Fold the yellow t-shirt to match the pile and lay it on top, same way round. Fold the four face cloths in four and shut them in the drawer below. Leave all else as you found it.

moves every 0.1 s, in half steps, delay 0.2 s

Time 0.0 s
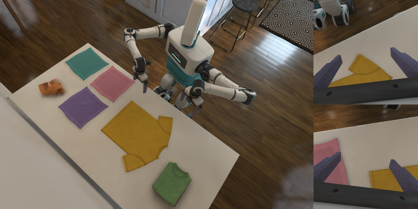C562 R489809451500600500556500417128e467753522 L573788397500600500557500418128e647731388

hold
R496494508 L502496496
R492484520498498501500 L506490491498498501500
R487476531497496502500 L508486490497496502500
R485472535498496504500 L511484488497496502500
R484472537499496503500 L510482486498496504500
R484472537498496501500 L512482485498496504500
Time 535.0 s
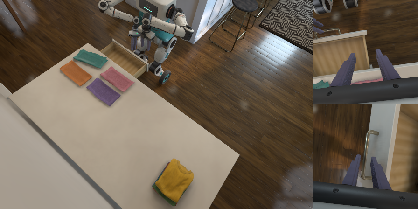C562 R467849582491585448444453432027e402775632 L497788528500600500577500436053e570739522

R487466516518502490500
R486466515519500489500
R487464513518500488500e483448528
R487464513517502489500e485452527
R486464515518502490510e487464528 Le500498500
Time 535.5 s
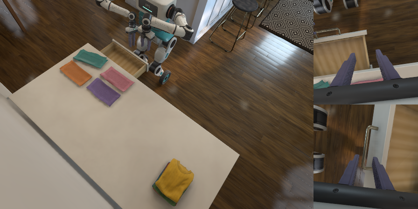C562 R464839587501594465438473426035e396762639 L497788528500600500577500436053e570739522

R485464513518500490500
R485464510518500490500
R486462507519500492500
R484462508519500492500
R484460508519500492500
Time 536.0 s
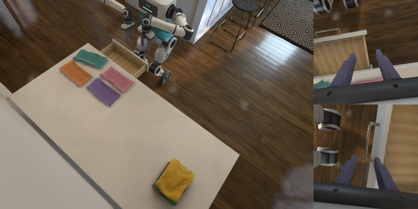C562 R460829590508597479437489423045e393753646 L497788528500600500577500436053e570739522

R484460508518500490500
R484462508518500490500
R486466507517500493500
R493478504511500495500
hold
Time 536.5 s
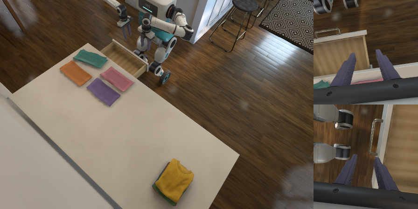C562 R456818592517598497437508423045e393749649 L497788528500600500577500436053e570739522

R498500501
hold
R497500499498498501508
R488494496499486503500
R477486494499472503500
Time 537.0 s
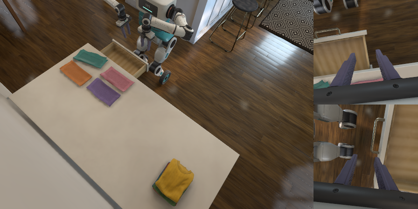C562 R455817592517598498438509422045e393749650 L497788528500600500577500436053e570739522

R472482495498468504500
R471482496497468502500
R471482496497466502500e500490507
R471484493498466504500
R471484493498466504500
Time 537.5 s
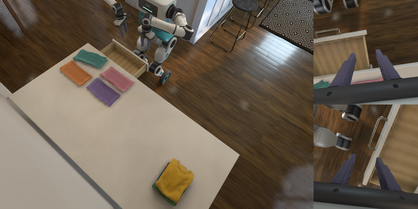C562 R448813591516599500462506408053e392748651 L497788528500600500577500436053e570739522

R471482493498466504500
R469482494498466504500
R472482495498466504500
R472484495498468504500
R471484493498468504500
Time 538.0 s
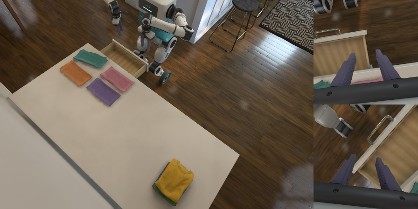C562 R439808589512599502497503400053e392747651 L497788528500600500577500436053e570739522

R469482494498466504500
R469482494498466504500
R472482495498468504500
R472482495498468504500
R471484493497466502500
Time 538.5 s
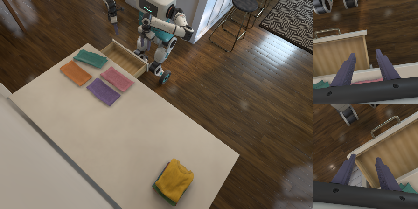C562 R432803588508600503526501403053e392746652 L497788528500600500577500436053e570739522

R469484494498466504500e501490504
R471482496498466504500
R472482495498468504500
R471484493498468504500
R471482493498466504500
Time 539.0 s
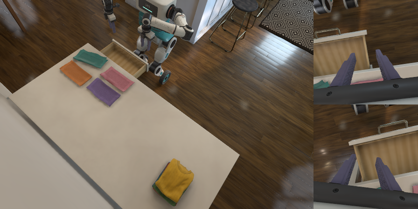C562 R424798586504600503555500417053e393744653 L497788528500600500577500436053e570739522

R471482496498466504500
R469482494495468503500
R471484493497466502500
R472484495498468504500
R485490496499482503500
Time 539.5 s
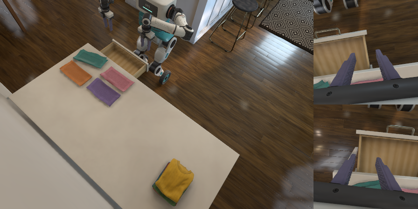C562 R415793584501600500581500441053e392744654 L497788528500600500577500436053e570739522

hold
R500500500
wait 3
R501500502
hold
hold
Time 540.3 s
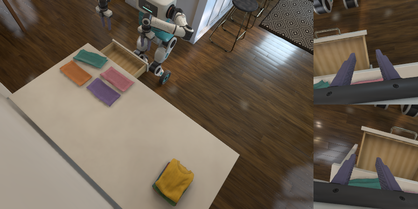C562 R414792584500600500584500445053e393744653 L497788528500600500577500436053e570739522

hold
B503500500
B513500500
L499500498 B527500500
R498504497500498500500 L497502495500500500500 B540500500
L498502497 B550500500
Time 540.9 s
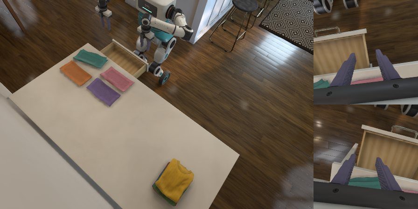C562 R409792578499600500584500445053e389744649 L492787522500600500577500436053e566739518

R499500498500500500500 B557500500
R499500498 B560500501
B559500501
B554500500
B546500500
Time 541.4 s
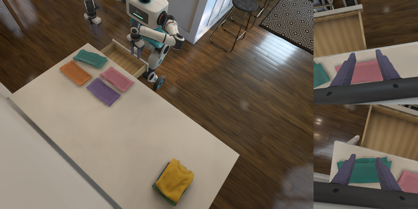C562 R391792555499600500584500446053e370744625 L474788499500600500577500436053e547739494

B536500500
B524500500
hold
hold
hold
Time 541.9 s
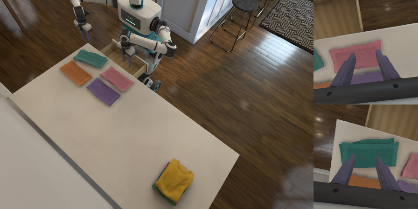C562 R380793541500600500584500446053e359744611 L463788486500600500577500436053e536739480

hold
R499502498
hold
hold
L482526495
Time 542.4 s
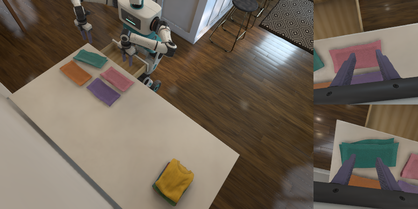C562 R381792542499600500584500446053e359744612 L464787487500600500577500436053e537739480

L466550492
L459560489500498500500
L459558489
L462558490
L462558490
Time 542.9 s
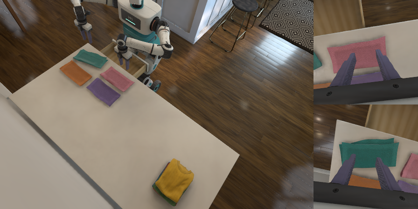C562 R381792542499600500584501446053e359744612 L456799484500600500577500436053e530743479

L459558489
L460558491500498500500
L464554490
L470550491e474514501
L477544494
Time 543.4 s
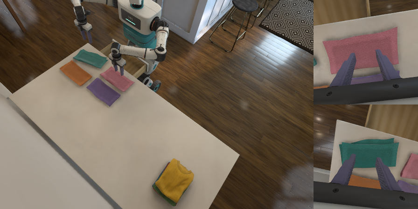C562 R381792542499600500584501446053e359744612 L445815482501600501578500437053e520750478

L485540496
L490534500
L494530499
L496528498
L497528499
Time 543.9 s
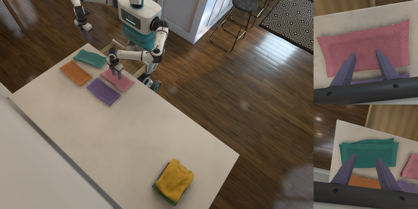C562 R381792542499600500584500446053e359744612 L441826481500600500578500437053e516754478

L498518501
hold
hold
hold
hold
L499504498
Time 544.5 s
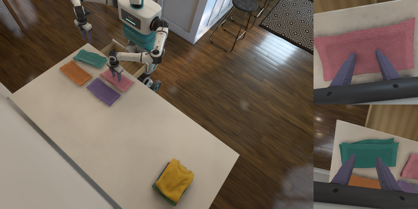C562 R381792542499600500584500446053e359744612 L441830481500600500578500437053e515756478

L499510498498498501500
L499512498
L501512497
hold
hold
hold
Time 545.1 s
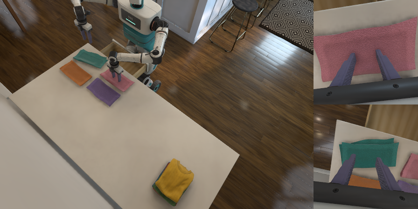C562 R381792542499600500584500446053e359744612 L440832480500600500578500438053e515757478

L500502500
L500504500
L500504500
L500504500
L500504500
L500506500
hold
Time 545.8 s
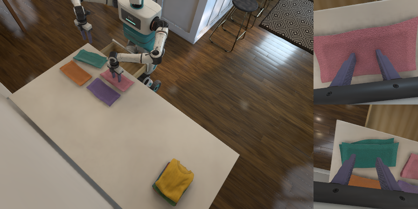C562 R381792542499600500584500446053e359744612 L440833480500600500578500438053e515757478

hold
hold
hold
L500506500
hold
hold
L500506500500500500495
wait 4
L500504500500500500497
hold
L500506500
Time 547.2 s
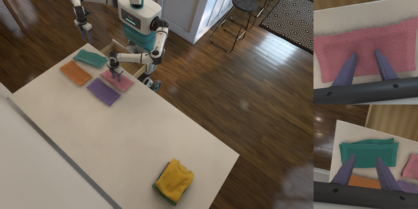C562 R381792542499600500584500446053e359744612 L440833480500600499578500438045e515758478

L500506500500500500497
hold
L502506499500500500494
hold
L500506500502500499494
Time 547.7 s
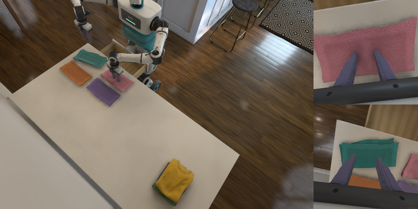C562 R381792542499600500584500446053e359744612 L440833480499600499578500438037e515758478

hold
L500506500500500500494
hold
L503506501500500500494
hold
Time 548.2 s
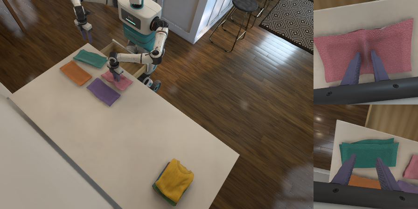C562 R381792542499600500584500446053e359744612 L440833480499600499578500438026e515758478

L500508500500500500493
hold
L501506502502500499492
hold
hold
